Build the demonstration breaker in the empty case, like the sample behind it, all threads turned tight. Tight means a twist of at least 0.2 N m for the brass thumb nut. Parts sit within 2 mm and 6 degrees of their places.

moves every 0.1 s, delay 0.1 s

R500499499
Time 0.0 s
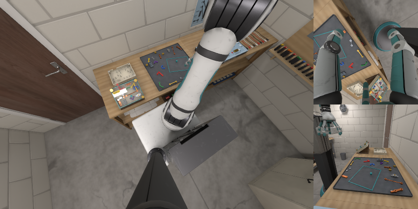C569 R574654385500600500414500449158t500410647i585472647m553573647r447573647l415472647e536532312

R500501499
R500507500e500508500
R500515500e500516500
R499521499e500521500
R499525499e501522502
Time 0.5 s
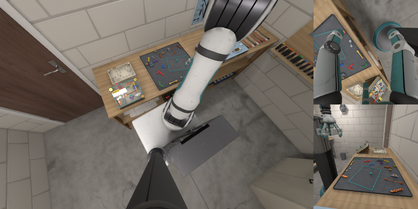C569 R574655385500600500414500449158t500410647i585472647m553573647r447573647l415472647e537532312

R500524499e501522502
R500522500e501521501
R500520500e500520500
R500519499e500520499
R500519499e500520499
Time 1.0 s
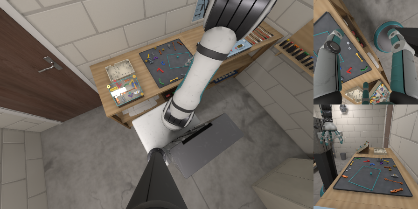C569 R574656385500600500414500449158t500410647i585472647m553573647r447573647l415472647e537532313

R500519499e500520499
R500519499e500520500
R500518499e500520499
R500516500e499520498
R500510500e498516496
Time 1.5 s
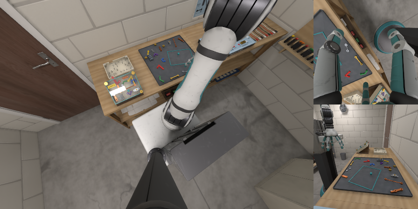C569 R574655385500600500414500449158t500410647i585472647m553573647r447573647l415472647e537532312

hold
hold
hold
hold
hold
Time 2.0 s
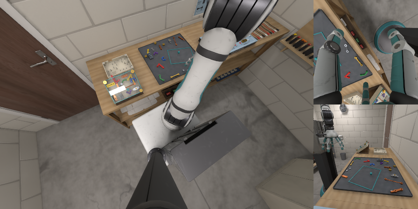C569 R574654385500600500414500449158t500410647i585472647m553573647r447573647l415472647e536532312

R499500499i501500500l499500500
Ri506498497l494498497
Ri515495492l485495492
Ri517494490l483494490
Ri520494487l480494487
Ri514495489l486495489
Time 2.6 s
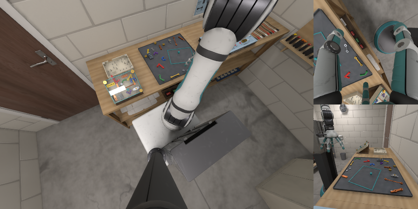C569 R574654385500600500414500449158t500410647i603466637m553573647r447573647l397466637e536532312

Ri510497492l490497492
hold
Ri504499496l496499496
Rt500502500i502500498m499498500r501498500l498500498
R500500500500501500500t500506500i501500499m497495500r503495500l499500499
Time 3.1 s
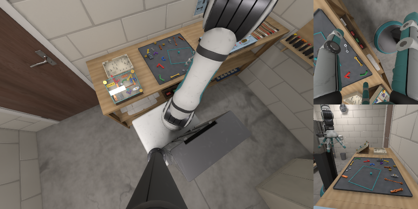C569 R574654385500600500414500449158t500411647i612464630m553572647r447572647l388464630e536532312

R499502501500502500500t500509500m495493500r505493500
R498503502500503500500t500510500m494492500r506492500
R498504503500504500500t500510500m494492500r506492500
R498505504500505500500t500507500m494491500r506491500
R498506505500506500500t500505500m494491500r506491500
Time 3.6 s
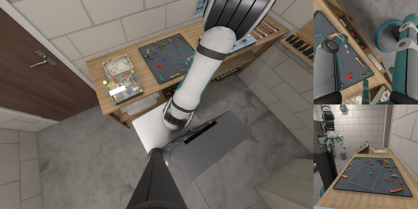C569 R573656387500600500411500454133t500425647i611464631m544560647r456560647l389464631e537532314

R497507506500508500500t500505500m493491500r507491500
R497508506500509500500t500506500m493491500r507491500
R496508507501510500500t500507500m493491500r507491500
R496508507501512500500t500508500m493491500r507491500
R496509507500513500500t500508500m493491500r507491500
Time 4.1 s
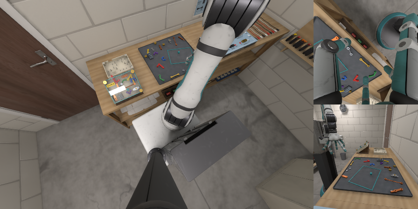C569 R571661391500600500404500472105t500434647i611464631m534547647r466547647l389464631e538534318

R496510508500514500500t500508500m493491500r507491500
R496510508500515500500t500508500m493491500r507491500
R496510508500516500500t500508500m493490500r507490500
R495510509500517500500t500509500m493490500r507490500
R495510509501517500500t500510500m493490500r507490500
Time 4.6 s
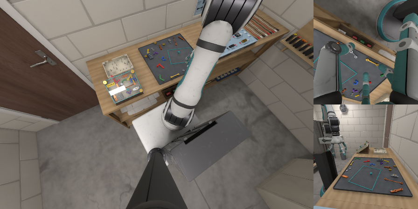C569 R569667396500600499400500501074t500447647i611464631m524533647r476533647l389464631e539537325

R496510508501517500500t500511500m493490500r507490500
R496510508500517500500t500511499m493490499r507490499
R496510508500517500500t500511499m493490499r507490499
R496510508500517500500t500511500m493490500r507490500
R495510507500517500500t500512500m497496500r503496500
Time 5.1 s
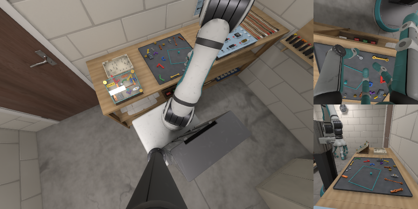C569 R567673400500600500406500533039t500464646i611464631m514519647r486519647l389464631e540541331

R496509508501517500500t500511500m497496500r503496500
R496510508501517500500t500511500m498497500r502497500
R495510508500517500500t500511500
R495510508500516500500t500504498i501499499m497495498r503495498l499499499
R496510508500516500500t500501500i502499498m499499500r501499500l498499498
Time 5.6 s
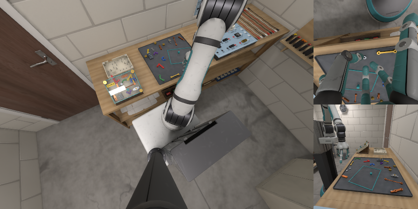C569 R564679405500600500421500562021t500480646i611464631m511514647r489514647l389464631e540545336

R496510507500515500500t500502500
R497509507501514500500t500505498i500500499m498498498r502498498l500500499
R497509506501513500500t500502500m501501500r499501500
R496509506500512500500i501500499m501501500r499501500l499500499
R496509506500510500500t500499502i504499496l496499496
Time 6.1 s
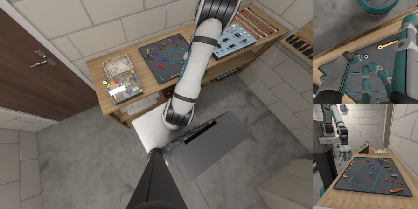C569 R562684410500600500440500580018t500482646i609464633m510514646r490514646l391464633e541549342

R497509505500509500500i504499496l496499496
R497508504500509500500i504499496l496499496
R497508504500508500500
R498507504501506500500
R499507502501504500500
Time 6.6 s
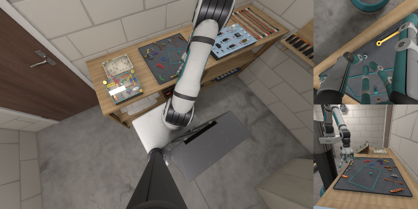C569 R561689413500600500453500589019t500482647i611464631m510514646r490514646l389464631e541553345

R499505501
R499504500
R500503499
R500502499
hold
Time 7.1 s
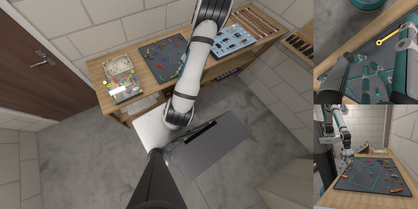C569 R561692413500600500455500589019t500482647i611464631m510514646r490514646l389464631e541554347

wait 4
R500498498
R500498497
hold
hold
R499501496
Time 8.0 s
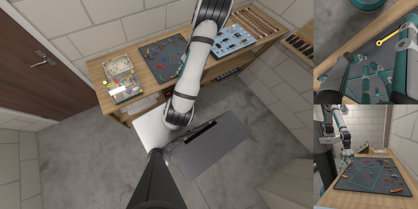C569 R561692413500600500455500589019t500482647i611464631m510514646r490514646l389464631e541554347

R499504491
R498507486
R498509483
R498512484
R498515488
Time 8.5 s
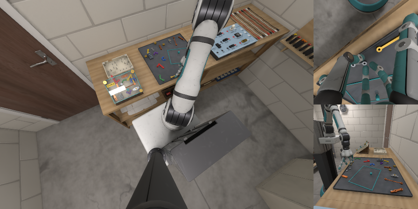C569 R560696407500600500455500589019t500482647i611464631m510514646r490514646l389464631e541554346

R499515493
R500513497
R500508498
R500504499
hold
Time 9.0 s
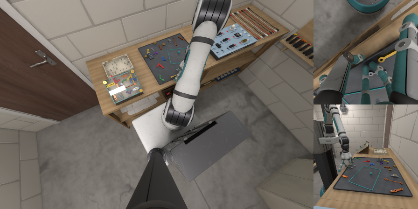C569 R559703405500600500455500589019t500482647i611464631m510514646r490514646l389464631e542557349

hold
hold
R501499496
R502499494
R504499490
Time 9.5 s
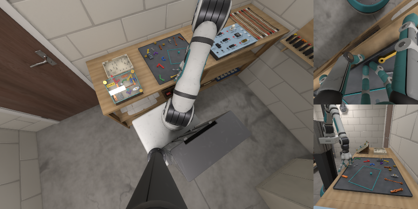C569 R560703404500600500455500589019t500482647i611464631m511514646r490514646l389464631e543557348

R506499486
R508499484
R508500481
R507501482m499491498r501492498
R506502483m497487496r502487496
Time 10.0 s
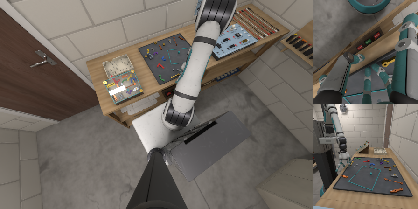C569 R563702399500600502455498589035t500482647i611464631m511527650r490527650l389464631e545554345

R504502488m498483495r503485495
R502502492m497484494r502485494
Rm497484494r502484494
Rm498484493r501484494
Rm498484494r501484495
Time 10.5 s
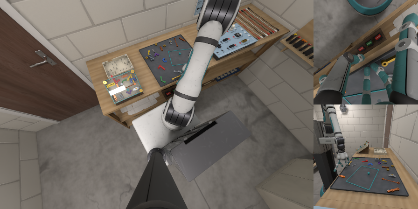C569 R564703396500600501455499589025t500482647i611464631m510519648r490519648l389464631e545554345

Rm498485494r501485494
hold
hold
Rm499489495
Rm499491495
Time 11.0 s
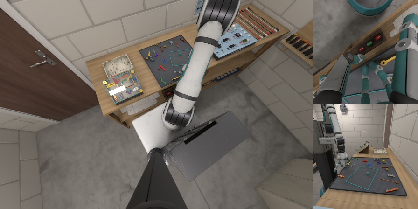C569 R564703396500600501455499589017t500482647i611464631m510512646r489512646l389464631e545554345

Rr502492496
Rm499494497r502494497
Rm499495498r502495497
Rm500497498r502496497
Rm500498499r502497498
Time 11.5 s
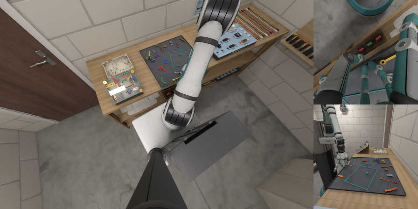C569 R564703396500600500455500589014t500482647i611464631m510509644r489509645l389464631e545554345

R500499498m500499499r502499499
R498499501m500500499
R495499505m500501500r501501500
R495496505m500504502r500503501
R498493502m501505503r499505502
R500488500
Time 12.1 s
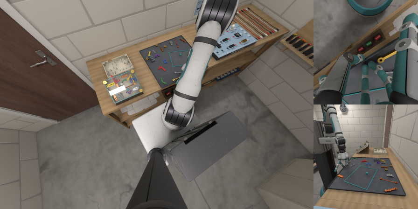C569 R563702398500600500455500589015t500482647i611464631m510511645r491511645l389464631e544554345

R500484499500501500500t500499500m501503501r498504502
R500483499500502500500t500496500m503505501r497505501
R500485499500504500500m502504500
R502488500500512500500
R504491500500521500500
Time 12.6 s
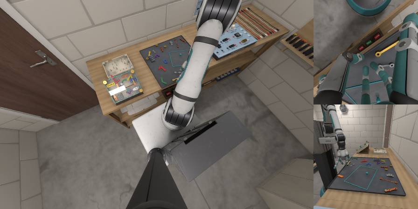C569 R563695398500600500460500592026t500478647i611464631m512517647r488517646l389464631e543549341

R505493500500529500500
R506494501500536500500
R507495501500540500500
R508495501500542500500
R508495500500542500500
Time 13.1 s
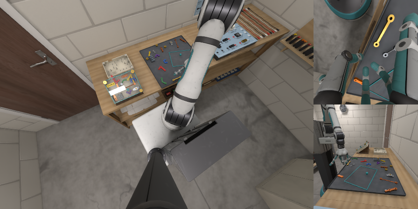C569 R566692399500600500522500598027t500478647i611464631m513518646r487518647l389464631e544549340

R508496500500541500500
R507497501500537500500
R506497501500531500500
R506497500501524500500
R505498500501518500500
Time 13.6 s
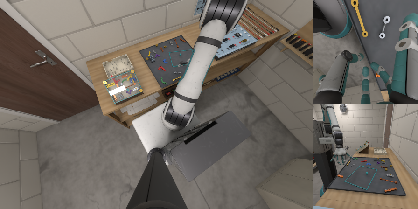C569 R570690400500600500579500561027t500478647i611464631m513518646r487518647l389464631e545549339

R503498499500512500500
R502499499500506500500
R501499499500502500500
R500499499500501500500
hold
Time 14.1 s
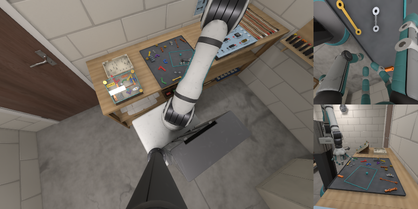C569 R572690400500600500588500548027t500478647i611464631m513518646r487518647l389464631e546549339

hold
B501498499
B505488496
B512474492
B518461488
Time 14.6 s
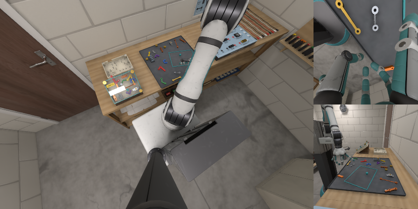C569 R572689401500600501588499548027t500478647i611464631m513518646r487518647l389464631e549549343

B521454486
B521453485
B518459487
B513470490
B507484495
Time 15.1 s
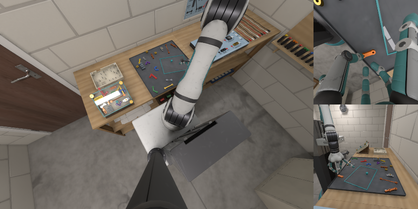C569 R571690399500600500588500548027t500478647i611464631m513518646r487518647l389464631e546549339

hold
hold
hold
hold
hold
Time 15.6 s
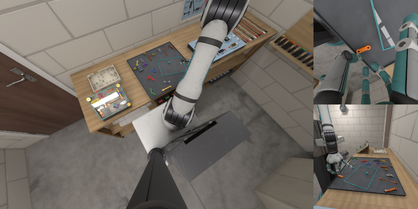C569 R572689400500600500588500548027t500478647i611464631m513518646r487518647l389464631e546549340

hold
hold
hold
R500501498
R501504498
